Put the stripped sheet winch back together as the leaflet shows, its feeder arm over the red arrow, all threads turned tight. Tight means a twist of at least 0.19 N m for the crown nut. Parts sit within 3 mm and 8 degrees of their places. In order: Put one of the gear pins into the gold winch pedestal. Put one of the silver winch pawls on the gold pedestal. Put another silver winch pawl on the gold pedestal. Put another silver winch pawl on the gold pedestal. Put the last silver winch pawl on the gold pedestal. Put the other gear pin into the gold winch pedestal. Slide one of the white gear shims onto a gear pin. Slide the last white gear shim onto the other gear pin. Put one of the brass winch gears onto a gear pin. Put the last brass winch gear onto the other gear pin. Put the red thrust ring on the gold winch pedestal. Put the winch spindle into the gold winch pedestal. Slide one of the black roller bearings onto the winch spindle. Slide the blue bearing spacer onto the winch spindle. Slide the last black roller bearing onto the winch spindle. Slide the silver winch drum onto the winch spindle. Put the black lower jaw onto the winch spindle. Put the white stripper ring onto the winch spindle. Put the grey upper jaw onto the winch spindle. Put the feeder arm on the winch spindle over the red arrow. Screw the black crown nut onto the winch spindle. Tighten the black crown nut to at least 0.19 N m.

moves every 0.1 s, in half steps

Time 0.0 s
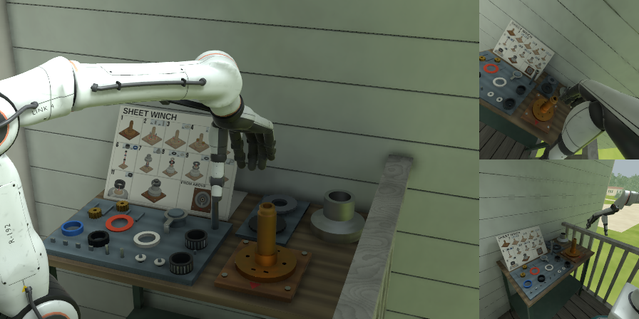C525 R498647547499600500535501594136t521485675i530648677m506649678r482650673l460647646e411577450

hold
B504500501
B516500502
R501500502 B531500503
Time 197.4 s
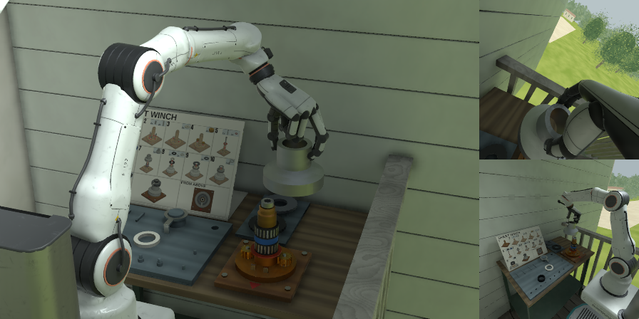C525 R535656609502600503588499453079t521515677i534615678m508616678r486560580l469560572e452584529

R434474434497522504500t501535495m501482497r499501499
R433488432497524504500
R442504437496522502500
R451516448496518502500
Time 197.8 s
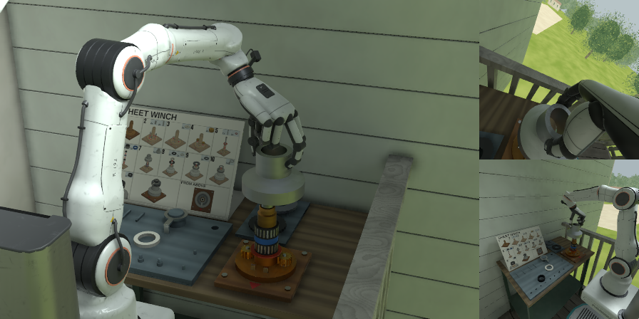C525 R523655596502600502580499440079t521515677i534615678m509616679r485561579l469560572e445580519

R471528471496510502500
R490538487
R500548496
R501556497
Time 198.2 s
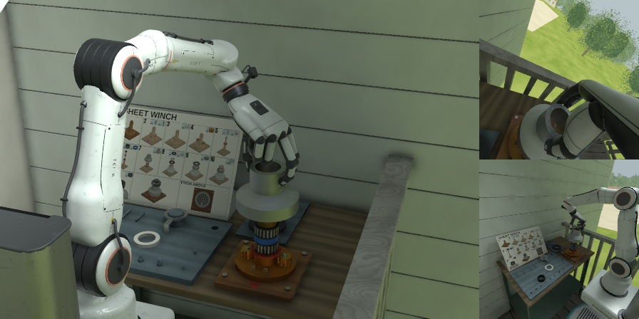C525 R520667593502600500578499437079t520515677i534615678m509616679r485561579l469560572e444579518

R499558498
R499556498
R499552498
R498544496
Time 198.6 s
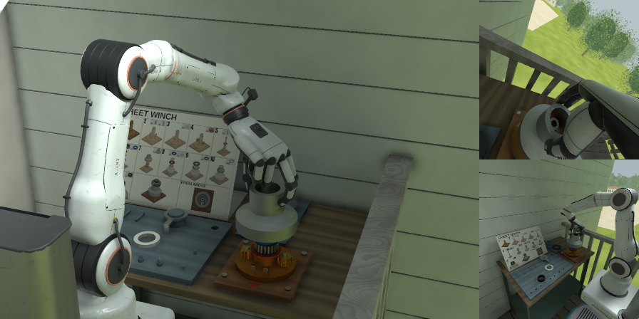C525 R520679593502600500578499437079t520515677i534615678m509616679r485561579l469560572e446581522

R498522496
hold
R499490498t503535495m499482496r500501500
hold
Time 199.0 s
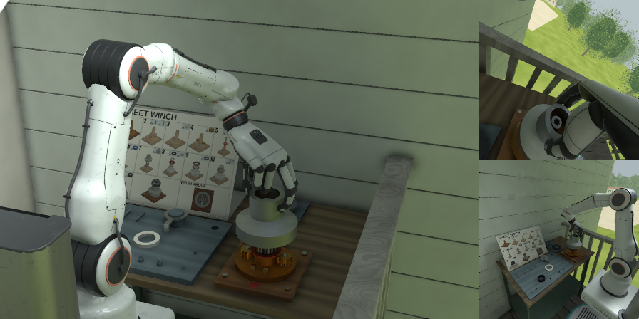C525 R520683592502600500578499437079t520515677i534615678m509616679r486561579l469560572e446581523

hold
hold
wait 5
R501492497
hold
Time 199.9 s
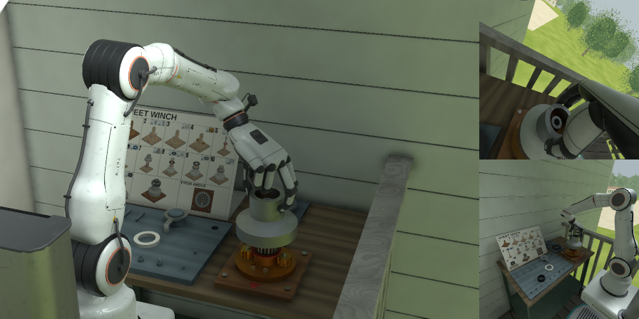C525 R520683592502600500578499437079t521515677i534615678m509616679r486561579l469560572e446581523

hold
Rt504535495
hold
hold
hold
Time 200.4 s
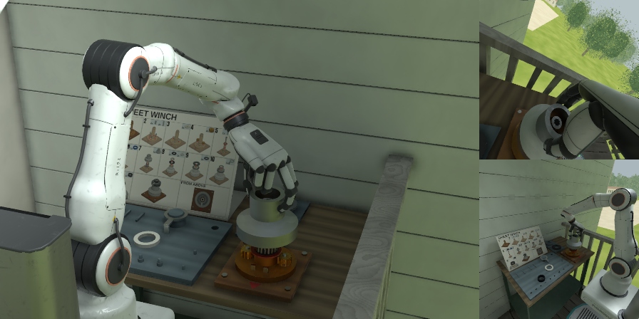C525 R520683592502600500578499437079t522515677i534615678m509616679r486561579l469560572e447581523

hold
hold
R499494498498502501500
R499498498
R499502498498500501500
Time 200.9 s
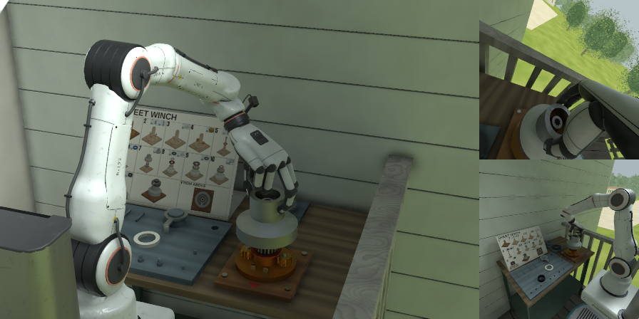C525 R520684592501600499577499436079t522515677i534615678m509616679r486561579l469560572e447582524

R499502498
R499504498t501535495
R499504498
R499502498
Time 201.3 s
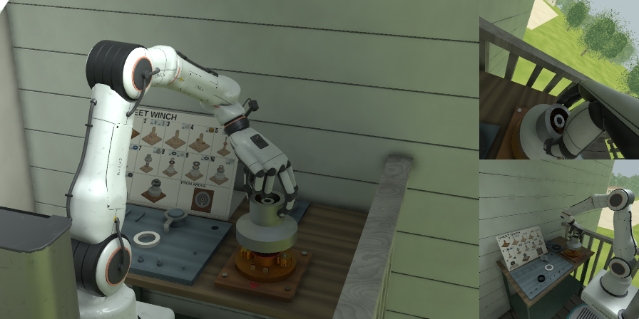C525 R520687592501600499577498437079t522515677i534615678m509616679r486561579l469560572e448582525

R499502498
R499502498
R499504498
R499502498
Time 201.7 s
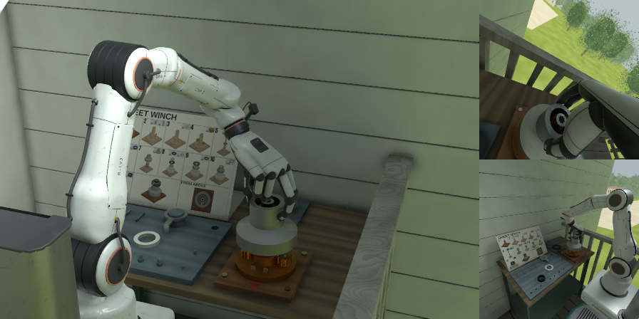C525 R520689592501600499577498437079t522515677i534615678m509616679r486561579l469560572e448582526

R498502496
R498502496
R499504498
R500504500
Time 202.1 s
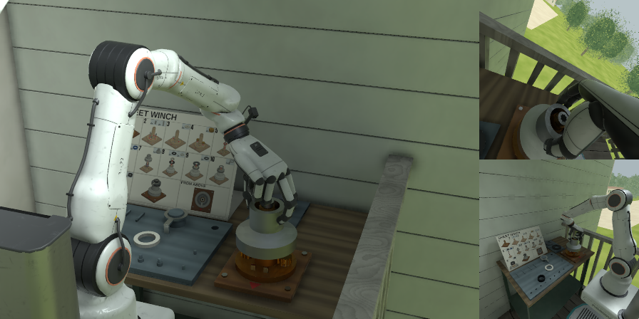C525 R520692592501600499577498436079t522515677i534615678m509616679r486561579l469560572e448583527

R499502498
R498502496
R499502498
R499504498
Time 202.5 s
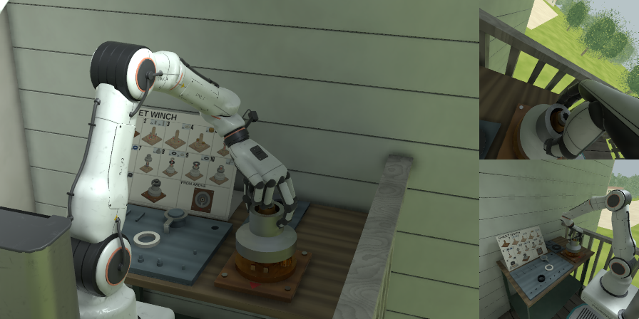C525 R520694592501600499577498436079t522515677i534615678m509616679r486561579l469560572e449583528

R499502498
R499502498
R499502498
R499504498
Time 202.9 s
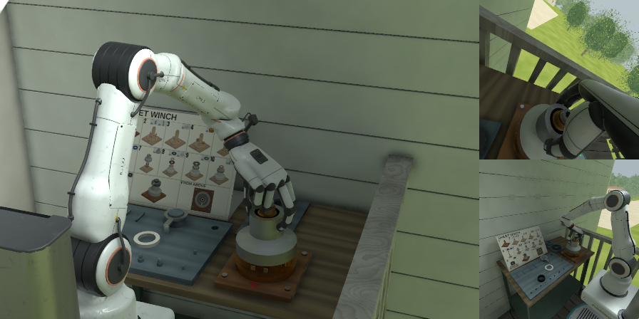C525 R520697592501600499577498437079t522515677i534615678m509616679r486561579l469560572e449584529

R499504498
R499504498
R499502498
R499502498
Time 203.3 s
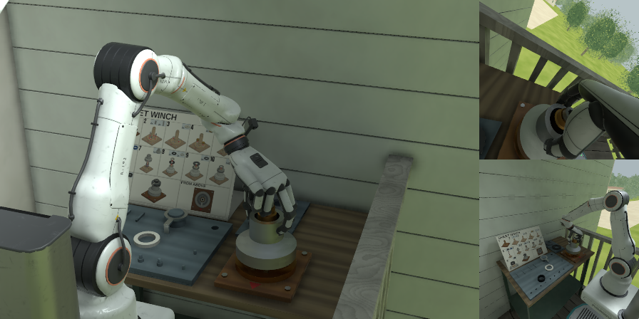C525 R520699592501600499577498437079t522515677i534615678m509616679r486561579l469560572e450584530

R499502498
R499504498
R499502498t500535495m500482495
R499502498
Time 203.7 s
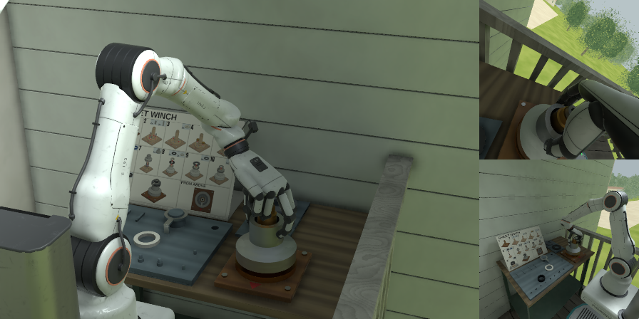C525 R520702592501600499577498436079t521515677i534615678m509616678r486561579l469560572e450585531

R499502498
R499504498
R499502498
hold
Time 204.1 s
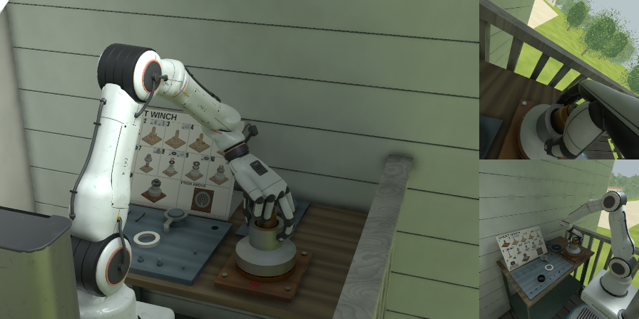C525 R520704592501600499577498437079t520515677i534615678m509616678r486561579l469560572e451585532

hold
R498498496t502526497i499488499m500486497
R499500498t501509500i500496500m500495500
Rt500499500i500501500m500501500
Rt500499500i500501500m500501500
Rt500499500i500502500m500502500
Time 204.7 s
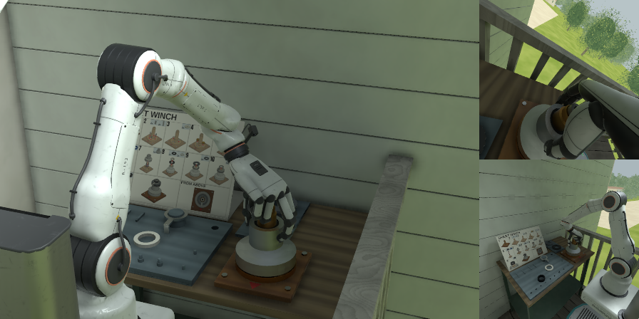C525 R520704592501600499577498436084t520512677i534617678m509618679r486561579l469560572e451585532

Rt500498500i500502500m500502500
Rt500495500i500506500m500506500r500499502l500499502
Rt501491500i500511500m500510500l500500504
Rt501494500r500497508l500498505
Rm500504499r500498505l502497508
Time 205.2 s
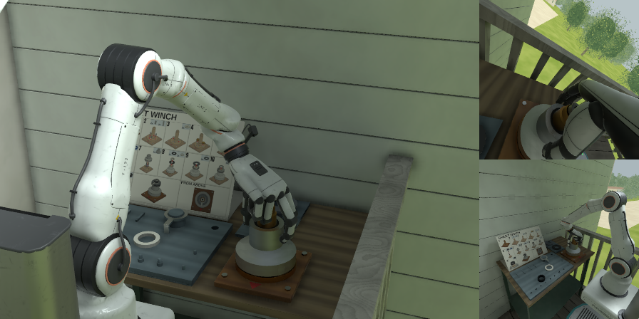C525 R520704592501600499577498437102t521505677i534627678m509628679r486559583l468559576e451585532

R498494496r500496506
R498474496r500498505l501498504
R502452499500498500500t500499500i500501500m500502500l500500503
R508440507496484500500r500500503l500500502
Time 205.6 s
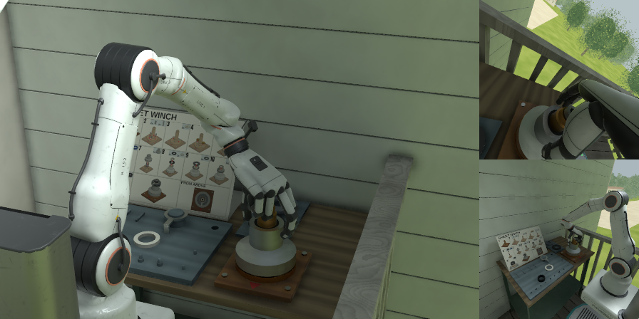C525 R520701592501600499577498437103t521504677i534628678m509628678r486556590l470555583e450584530

R514444520490468498500t500497500i500503500m500503500r500501502
R515460546485454496500r500501502
R511482572481446493500t500497500i499504500m500503500
R504512595484448494500t501497500m500503500
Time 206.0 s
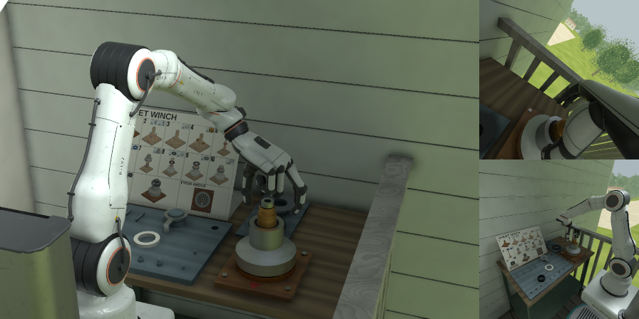C525 R523690602505599489593491465110t521501677i534632678m509632678r486557593l469556584e449584530

R498544605493460499500t501497500i500503500m500504500
R491570608504476505500t500497500i500503500m500503500
R487584605514490507500t500497500i500504500m500503500
R487588596519496509500t500497500m500503500
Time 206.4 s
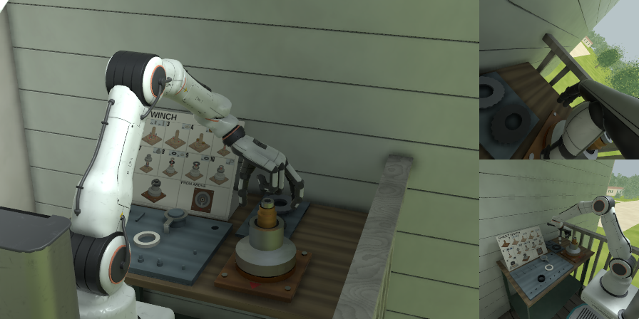C525 R522704624505599489598493484119t521496677i534637678m509636678r486557593l469556584e452593546

R489586585519500509500
R491570561516502506500
R492552539512500503500
R495528518508500503500
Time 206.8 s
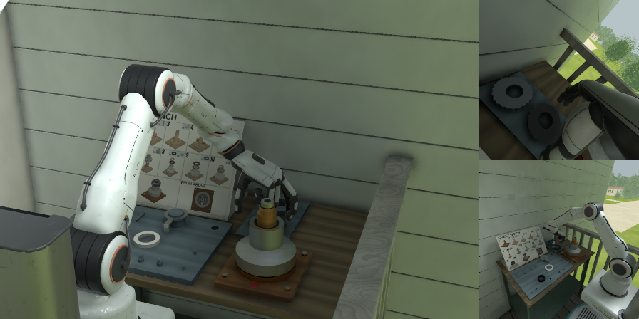C525 R519719639500600498599499484122t521495677i533638678m509638678r486557593l469556584e455602556

R500508504
hold
hold
hold
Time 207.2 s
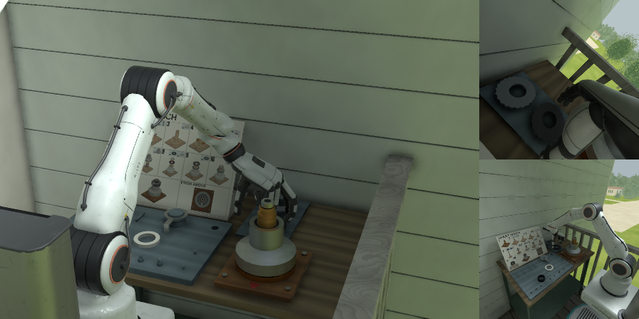C525 R519721640500600500599500484122t521495677i533638678m509638678r486557593l469556584e456603557

R499498498
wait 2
R509514505
R518530509
R517538508
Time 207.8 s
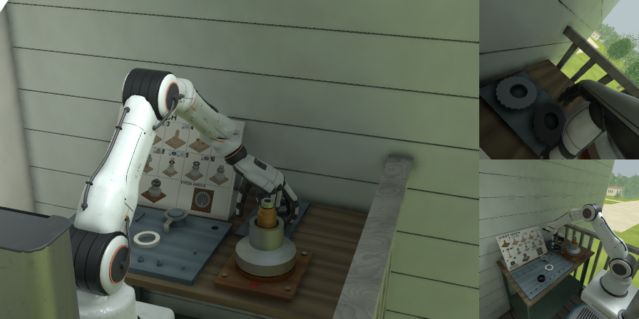C525 R521724641500600500599500484122t521495677i533638678m509638678r486557593l469556584e457605559

R511534504t500502500i500499500m500497500
R504522500502500499500t500504500i500497500m500495500
R502506499t500504500m500495500
Rt500504500i500497500m500495500
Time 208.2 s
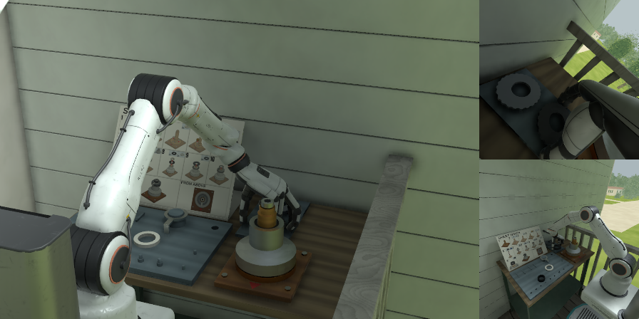C525 R523729642500600500599500484115t522498677i533635679m509634678r486557593l469556584e458608561

Rt500504500i500497500m500495500
R499500498t500504500m500495500
Rt500504500i500497500m500495500
Rt500499500i500497500m501500500
Ri500497500
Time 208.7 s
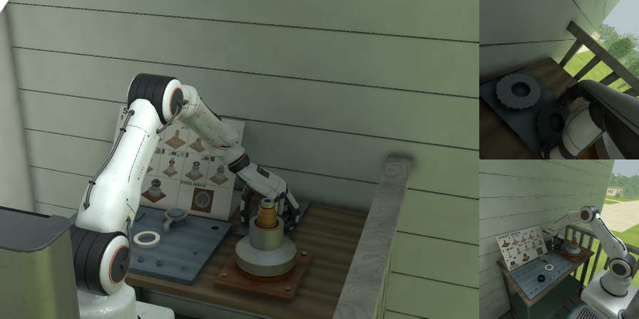C525 R523729642500600500599500484106t522502677i533631678m509629678r486557593l469556584e458608561

Ri500497500
Ri500497500m499500500
Rt500499500i500497500
Rt500503500i500501500m499498500
Rt500511501i500497500m500494500r500501497l501500498
Rt500519501i500494501m500491500r500500496l501501496
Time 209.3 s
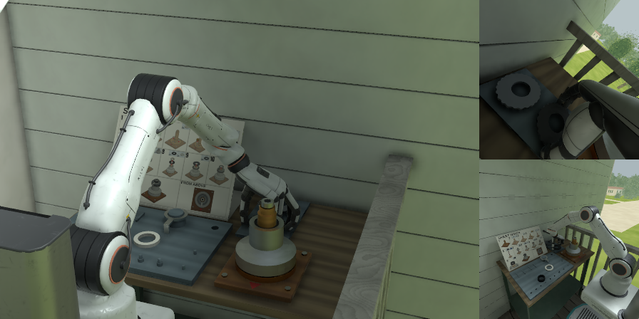C525 R522729642500600500599500484105t522502677i533628678m509628678r486557593l470556584e458608561

Rt500518500i500491500m500491499r500500496
Rt500518500i499490500m500490499r500500496l501501496
Rr500500496l501501497
Ri499492500r500501496l501501497
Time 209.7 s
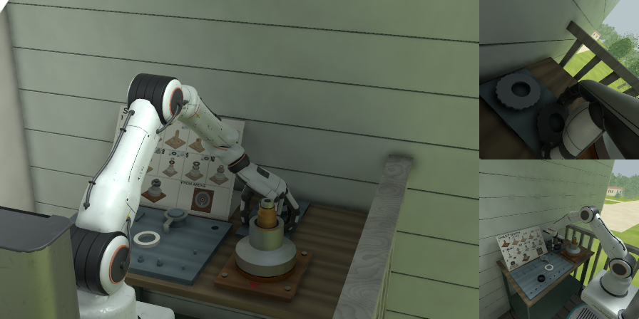C525 R522729642500600500599500484102t521503677i534627678m509627678r486557587l470557579e458608561

Rr500501496l500501497
R499494498
R500476496t501518500r499501496l500501497
R499456494500502500500
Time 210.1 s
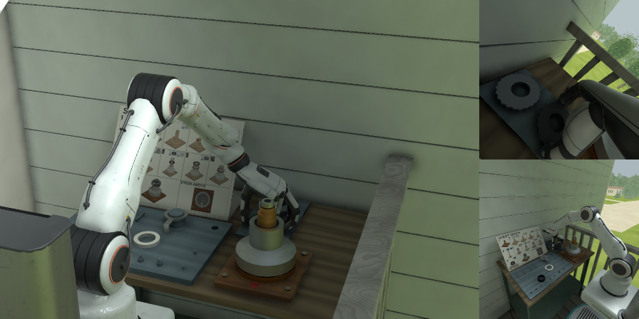C525 R522728642500600500599500484102t521504677i534627678m509627678r486558583l470558575e458607560

R498434481500508500500r499501497l500501497
R495420465500514500500t501518501r500502498
R494398445500518500500
R494386435498522501500
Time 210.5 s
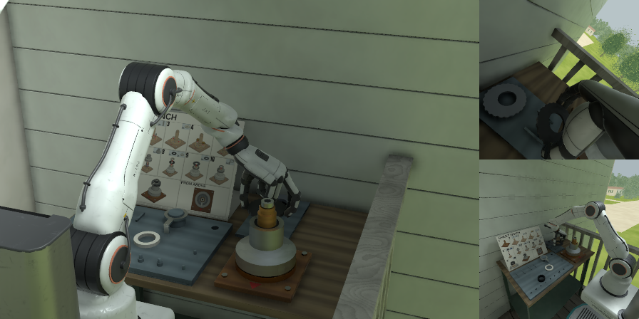C525 R522714637500600501597500477102t522504677i534627678m509627678r486559580l469560572e455599552

R493382428498522501500
R490388427498522501500
R490390421498520501500
R492402417496520502500
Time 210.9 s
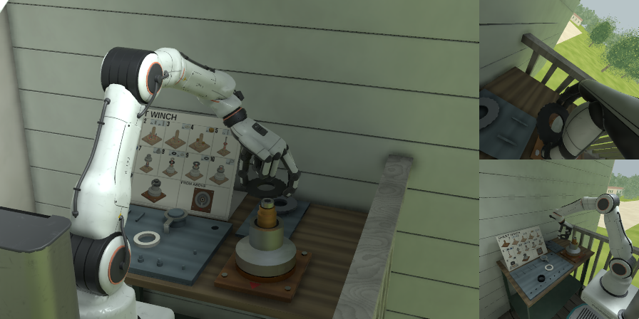C525 R520687620501600502592500460102t522504677i534627678m509627678r486560579l469560572e450587537

R495428408496524502500
R497462404496526502500
R502492404498528501500
R502510413499526503500
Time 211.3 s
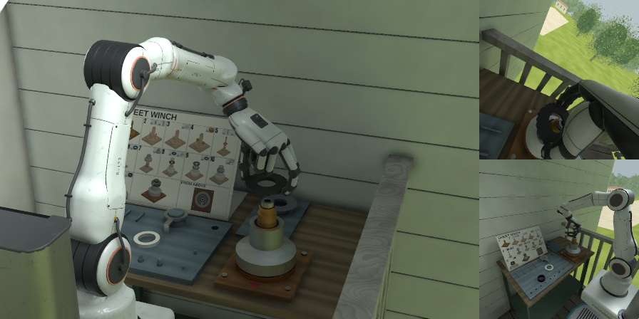C525 R520677600501600502583500444102t522504677i534627678m509627678r486560579l469560572e446581524

R501526440498518501500
R500536471
R500546491496504502500
R501548497
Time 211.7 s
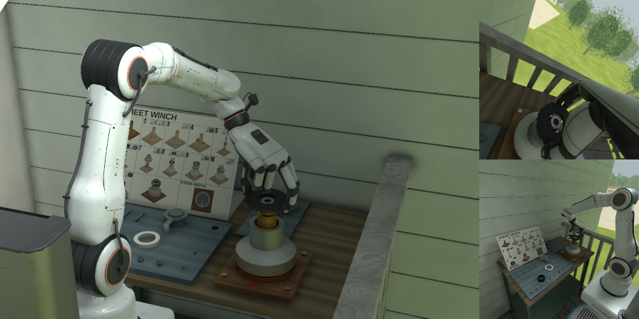C525 R520683592500600502578501437102t522504677i534627678m509627678r486560579l469560572e447581523

R499530498
hold
R499496498
hold
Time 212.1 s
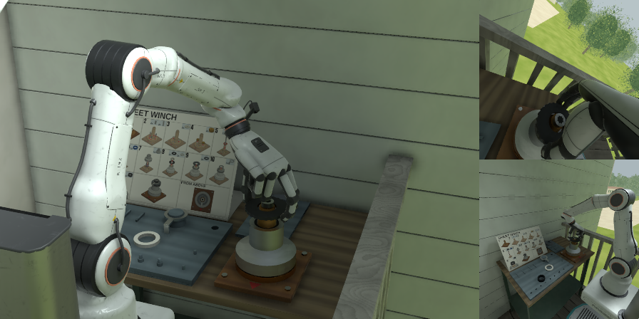C525 R520688592500600501577501436102t522504677i534627678m509627678r486560579l469560572e448582524

hold
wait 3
R499504498
R499510498
R501514497
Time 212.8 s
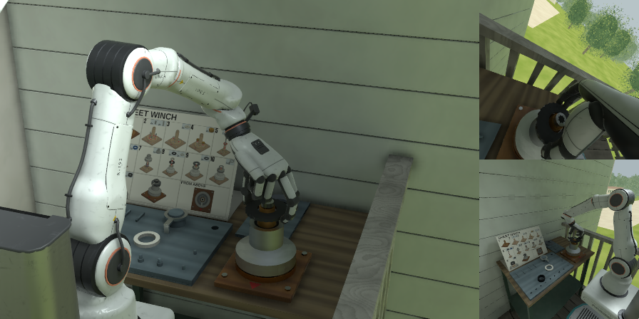C525 R520690592499600501577501437102t522504677i534627678m509627678r486560579l469560572e448582525

R502516499
R499526498
R499534498
R499530498
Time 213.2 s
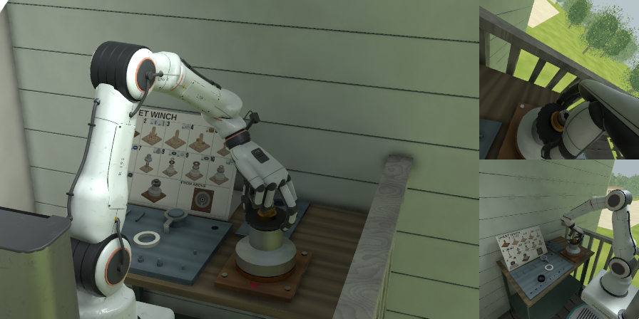C525 R520696592499600501577501436102t522504677i534627678m509627678r486560579l469560572e449583527

R499518498
R499504498
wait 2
R499500498t499514501i499493501m500493500r500501500
Rt500505500i500498500m500498500
Rt500499500i500501500m500501500r500499500
Rt500499500i500501500m500501500r500499500
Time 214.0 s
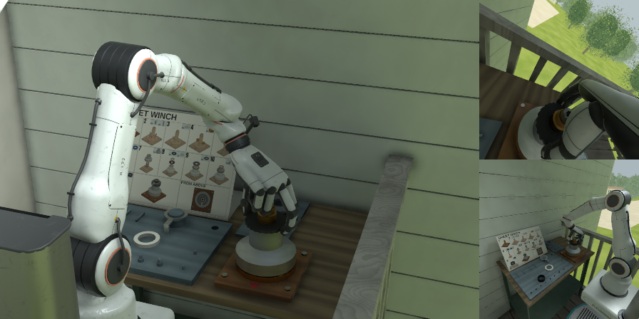C525 R520698592500600501577501436104t522503677i534628678m509628678r486560580l469560572e450583528

Rt500498500i500502500m500502500
Rt500498500i500502500m500502500
Rt500495500i500507500m500507500r500500502l500499502
Rt500494500i500508500m500508500r500497504
Rt500496500r500498508l501497507
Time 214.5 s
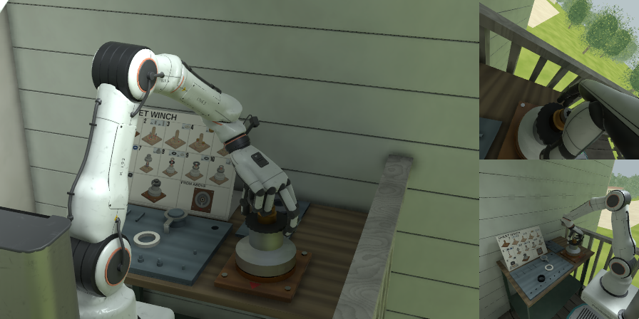C525 R520698592500600501577501436120t522495677i534637678m509637678r486557583l469558574e450583528

Rr500499506l501498504
R502496499r500500504l501498507
R499478498r500500503l501499506
R496460497500502500500t500502500i500498500m500497500r499500506
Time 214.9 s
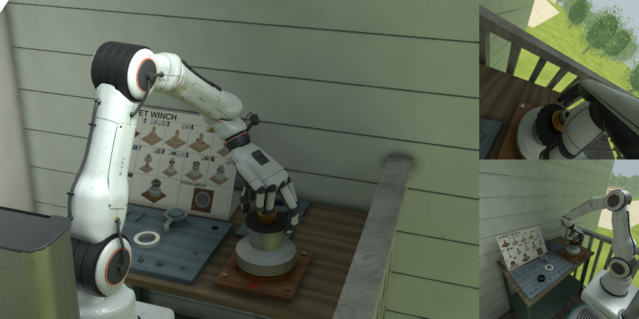C525 R520695592500600501577501436122t522495677i534638678m509638678r486557590l470555583e449583527

R484456494501510497500i500499500m500498500
R470464492500518496500t500507501i500497500m500496500r500501500l500501499
R455476492500526496500t500503500i500496500m500496500r500500501l500500501
R445484495500530496500t499503500i500496500m500495500
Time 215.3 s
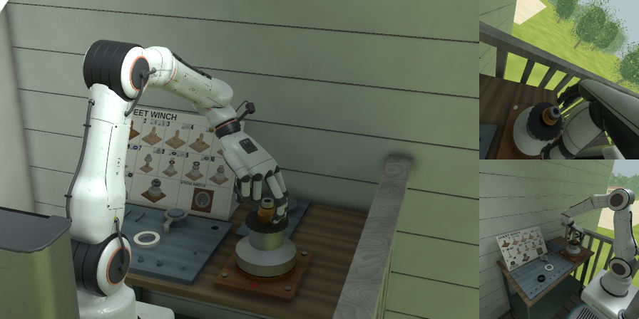C525 R513688591503600502567499425112t522500677i534633678m509633678r486557593l470556584e446582525

R437494498498528496500t499501499i500496500m500496500
R432502505497522499500t500502499i500496500m500495500
R430508515497512499500t500503500i500496500m500495500
R426512521496506500500t500505500i500495500m500495500
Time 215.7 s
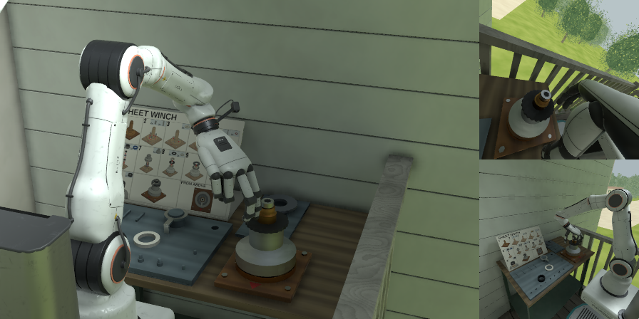C525 R498688593507600500556496417103t521503677i534628678m509627678r486557594l470555585e444582528

R425518524496500502500t500506500i500495500m500496500
R427524527497496504500i500495500m500495500
R426526530497494504500t500505500i500495500m500495500
R426528530498492505500t500505500i500495500m500495500
